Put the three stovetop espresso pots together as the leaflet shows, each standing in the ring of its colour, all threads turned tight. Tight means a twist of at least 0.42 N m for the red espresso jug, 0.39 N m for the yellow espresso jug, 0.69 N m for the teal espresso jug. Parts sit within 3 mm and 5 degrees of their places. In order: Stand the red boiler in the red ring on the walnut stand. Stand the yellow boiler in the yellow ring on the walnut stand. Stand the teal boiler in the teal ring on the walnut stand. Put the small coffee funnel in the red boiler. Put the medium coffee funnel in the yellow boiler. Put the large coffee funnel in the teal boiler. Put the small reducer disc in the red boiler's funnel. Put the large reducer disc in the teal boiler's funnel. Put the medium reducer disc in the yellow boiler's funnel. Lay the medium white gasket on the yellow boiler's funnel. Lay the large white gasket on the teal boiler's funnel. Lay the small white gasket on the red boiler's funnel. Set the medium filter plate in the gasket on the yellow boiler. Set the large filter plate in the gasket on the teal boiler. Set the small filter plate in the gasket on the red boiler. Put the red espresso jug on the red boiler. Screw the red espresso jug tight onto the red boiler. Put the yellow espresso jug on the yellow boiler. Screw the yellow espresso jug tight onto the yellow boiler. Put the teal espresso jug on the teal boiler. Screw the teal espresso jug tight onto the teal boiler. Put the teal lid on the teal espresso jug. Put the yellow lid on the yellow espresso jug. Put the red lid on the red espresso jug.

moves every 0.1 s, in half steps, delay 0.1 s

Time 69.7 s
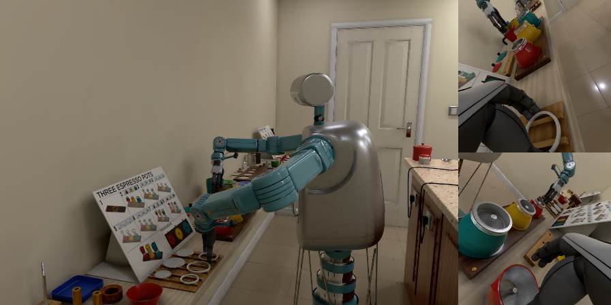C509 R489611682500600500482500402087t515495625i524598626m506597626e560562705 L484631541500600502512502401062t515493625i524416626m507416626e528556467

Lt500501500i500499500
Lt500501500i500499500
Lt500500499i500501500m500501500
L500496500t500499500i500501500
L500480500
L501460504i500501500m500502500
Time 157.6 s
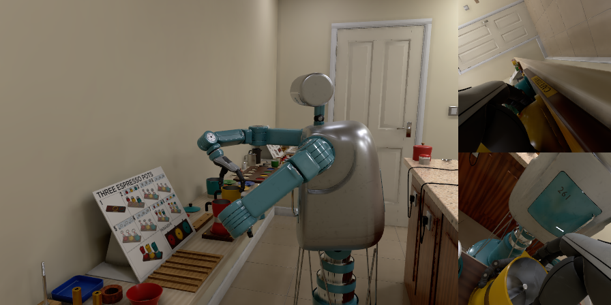C509 R504597628501600499589499453080t515500624i524595625m506595625e536546678 L505625627424533556441500419076t514499624i523407626m506410626e507590514

Rt500514501i499496501m500495500
Rt501530499i499490502m500488500
Rt503545494i499483501m500482498
Ri499481501m500480498
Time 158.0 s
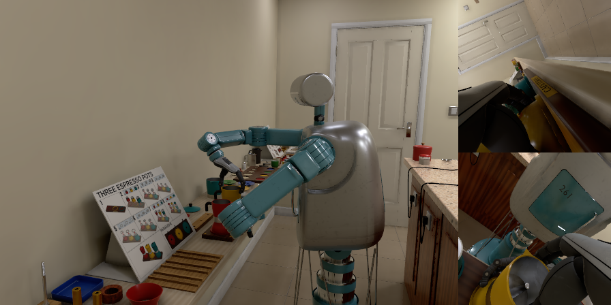C509 R504597628500600500589499453077t515502624i524593626m506594625e536547678 L505625627424533556441500419076t514499624i523407626m506410626e507590514

Rt503543493i499479500m500478497
R500506500502516499500t503542493
R501506502502538499500t503541493i498480500m500479497e515498531
R503506501501568502500t503539494i498481500
R503506501501596502500t503537495i498483500m500481498e549496582
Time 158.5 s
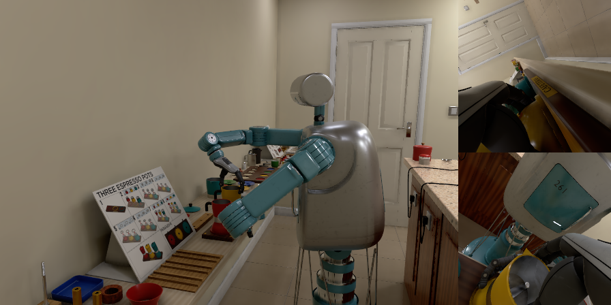C509 R504597628501600500582499443076t515503624i524593626m506594625e537547681 L505625627424533556441500420076t514499624i523407626m506410626e507590514

R501506502500608500500t503534497i498484501m500483499
R501506502500612500500t503532497i498485501m500484499e563484579
R501506502502610499500t503530498i499486501m500485499
R501506502503608501500t502529498e557452551
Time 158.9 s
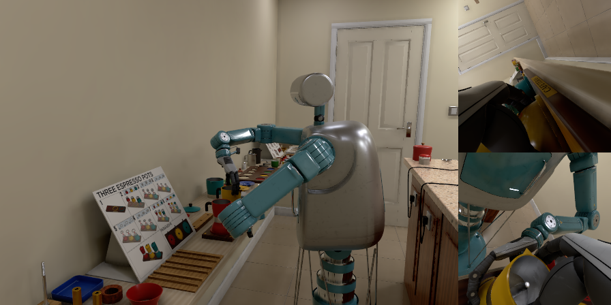C509 R504598628500600500521500402076t515503624i524594625m506594625e548545697 L505625627424533556441500420076t514499624i523407626m506410626e507590514

R500506500501596502500e543438531
R501506502500580500500
R501506502501570497500t502531497i498485501m500484499
R500506500502568499500e504444488
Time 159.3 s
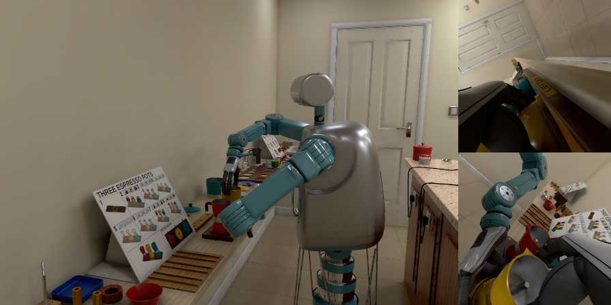C509 R504598628500600500453500412076t516503624i525594625m506594625e558534704 L505625627424533556441500420076t514499624i523407626m506410626e507590514

R503508501502566499500
R503508501502566499500e491480486
R501508502501570497500e480494482
R500508500501584497500e466498470
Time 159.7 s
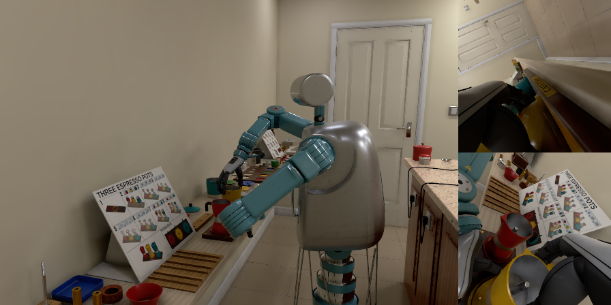C509 R504598628500600500417500444076t516503624i524594625m506594625e558526702 L505625627424533556440500420076t514499624i523407626m506410626e507590514

R498508501502598499500e448498451
R498508501502606499500e437502432
R499508503501610497500e434502418
R499508503501612497500t500530498e437504410
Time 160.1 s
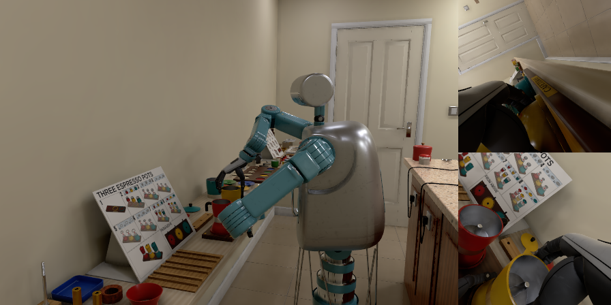C509 R504598628500600500400500508076t516503624i524594626m506594625e549525693 L505625627424533556441500420076t514499624i523407626m506410626e507590514

R499508503502610499500e445508407
R501510502502596499500e457516424
R501510502502576499500t501525499i499488501m500488500e470516443
R499508503502546499500t501510500i500496500m500496500e484510468
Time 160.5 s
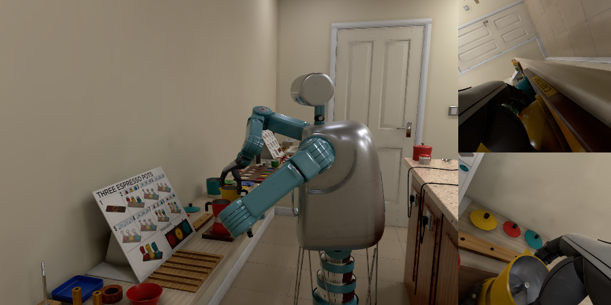C509 R504598628500600500434500576076t515502624i524593626m506593625e538527676 L505625627424533556441500420076t514499624i523407626m506410626e507590514

R499504504500516500500t501500500i500501500m500501500e495506493
R501490504500490500500t501499500i500502500m500502500
R501472504500468500500t500499500i500502500m500502500
R501466502500438500500t499499500i500502500m500502500
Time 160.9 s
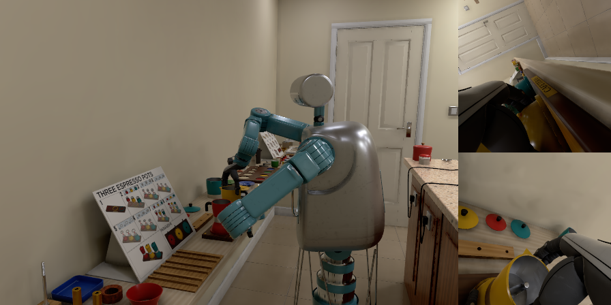C509 R504597628500600500447500585081t516500624i524595625m506595625e536527673 L505625627424533556441500420076t513499624i523407626m506410626e507591514

R502472499500410500500t499496500i500505500m500505500e543476572
R500484500499396498500t500490500i500509499m500509500e554486583
R500494500499392498500t500492500i499507499m500507500e559506591
R500500500497390499500t500496500i499502500m500502500e565520591
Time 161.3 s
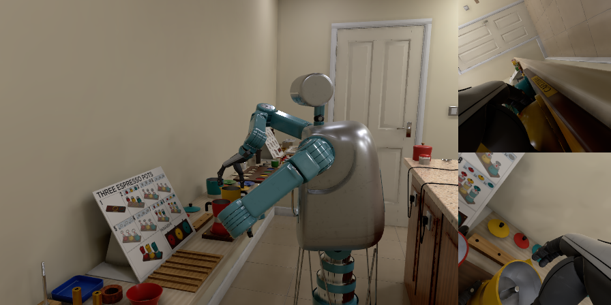C509 R504591628501600501408500540092t515494624i525601625m506601625e545523686 L505625627424533556441500420076t514499624i523407626m506410626e507590514

R501502502498392501500i499498501
R501502502498402501500i500498501e554512555
R500500500497414499500e540494532
R500498500497420499500
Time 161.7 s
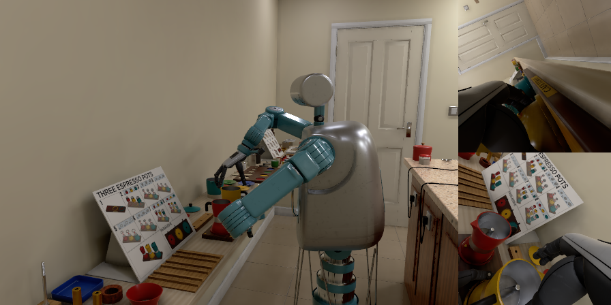C509 R504592629501600501407501464096t516490624i524603625m506603625e557526702 L505625627424534556441500420076t514499624i523407626m506410626e507590514

R498500501497424499500 Lt501461496i499521500
R496500501498426501500
R498500501498420501500e483576506
R498500501500412500500e468596493
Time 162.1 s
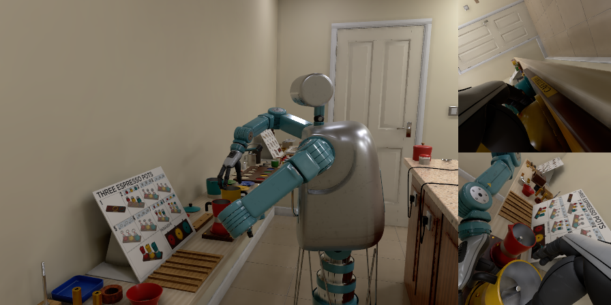C509 R504591628501600501442501419096t516490624i524603625m506603625e560529705 L505625627424533556441500419076t514499624i523407626m506410626e507590514

R499502503500404500500
R500502500500396500500
R499502498500398500500
R499512498500418500500
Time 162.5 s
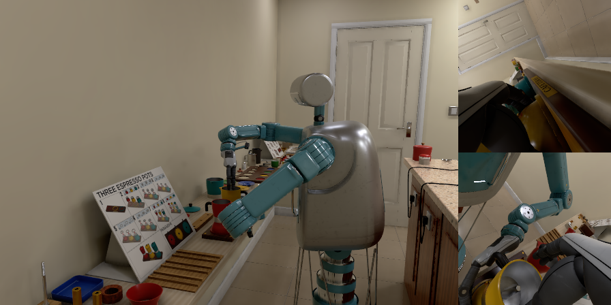C509 R504591629500600500508500400096t516490624i524603625m506603625e551545700 L505625627424533556441500419076t514500624i523407626m506410626e507590514

R500520500500444500500t500505500i500498500m500496500
R500528500502470499500t500510500i500493500m500491500e483508476
R500530500t500513500i500491500m500488500
R500524500t499511500i500493499m500489500
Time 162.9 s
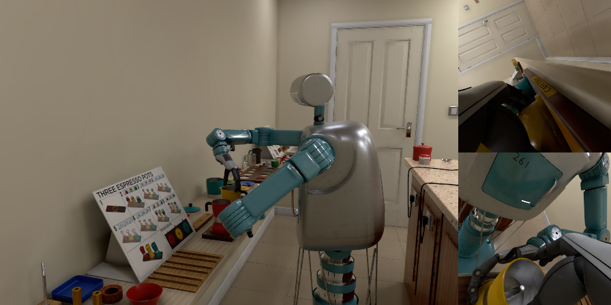C509 R504595629501600499550499414089t516495624i524599626m506599625e543549691 L505625627424533556441500419076t514500624i523407626m506410626e507590514

R500512500t499502500i500504499m500499500
Rt500517501i500497501m500493500
R501506502t502532498i499488502m500485499
Rt503542495i499481502m500479498
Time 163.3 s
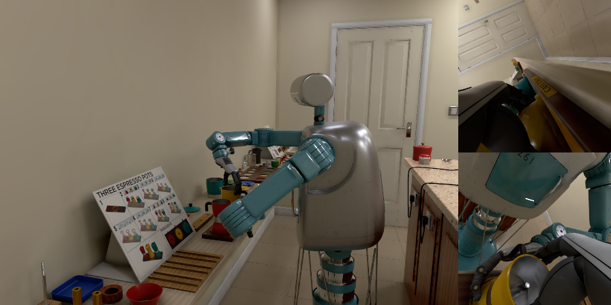C509 R504598628501600500551500414080t515501624i524597626m506595625e543550691 L505625627424533556441500419076t514500624i523407626m506410626e507590514

R500504500t503540495m500478498
Rt503541493i499481500m500476497
R500504500500506500500
R503504501500522500500
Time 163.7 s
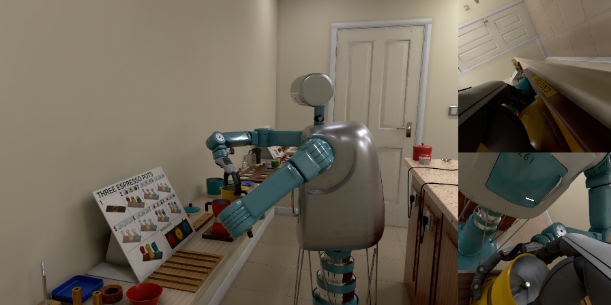C509 R504598629501600500550500414076t515503624i524594626m506594625e543550691 L505625627424533556441500420076t514499624i523407626m506410626e507590514

R503504501500544500500t504541493
R503504501500574500500e545488554
R503504501502596499500
R503504501500600500500
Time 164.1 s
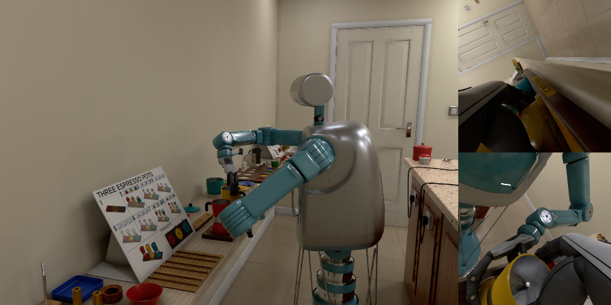C509 R504598629500600500512500401076t514504624i525594626m506594625e549549698 L505625627424533556440500420076t514499624i523407626m506410626e507590514

R501504502500596500500e547456540
R500504500500588500500t508541494i497482501
R498506501500582500500
R499506503502580499500t515541494m497475497e506454498
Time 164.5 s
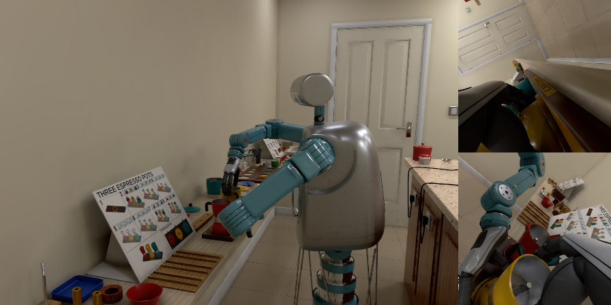C509 R505598628500600500449500414075t507504624i527593626m509595625e558541706 L505625627425533557439500421075t513499624i523408626m506410625e507590513

R498506505502584499500t518541494i495483501
R497506503502588499500t521541494m496474497
R496506506501596497500t523541493i494484500
R496508508501606497500t524542493e452496456
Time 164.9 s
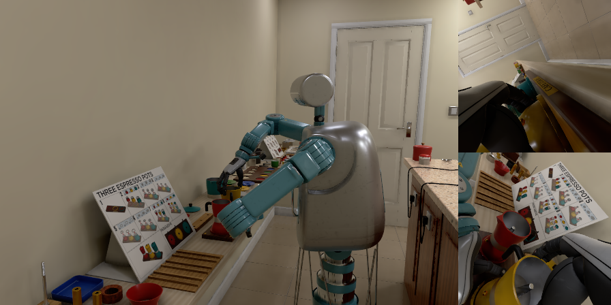C509 R505598627500600500411500454074t507505624i527592626m509595625e558535705 L505625627426533559438500422073t507498624i524408626m506412625e507589513

R496508506502614499500 Lt511463496
R496508508502618499500t519541493i494484501m496474497
R498508507501618497500e430502408 Lt514464496i498520500
R497508510501618497500e438500406 Lt515464496
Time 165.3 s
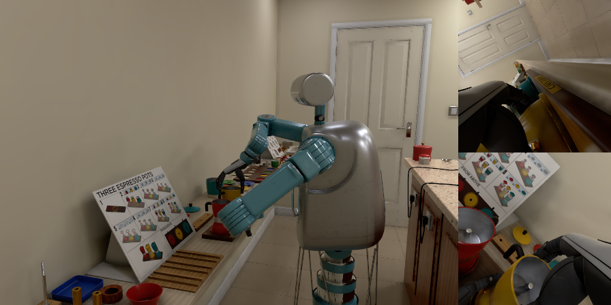C509 R504598627500600499404500527074t514504624i526592626m508595625e546536693 L505624628426532558438500421070t505496624i523408626m506413625e507589513

R498508507503616497500e449486406 Lt516464496
R499508509503616497500e461472404
R501508508501606497500e474470418 Lt518464496
R503508508502578499500e486478445
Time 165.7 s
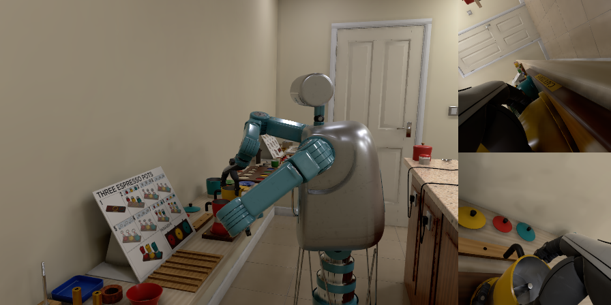C509 R503599627500600500450500587074t516504624i525592626m508594625e536532674 L504623628426532558438500421068t506494624i522408626m505413625e506589514

R503508508502550499500t515542492i495484500e493490469 Lt510464495i500518500
R503508508500530500500e497496486
Rt518543492m496475497e498502494
hold
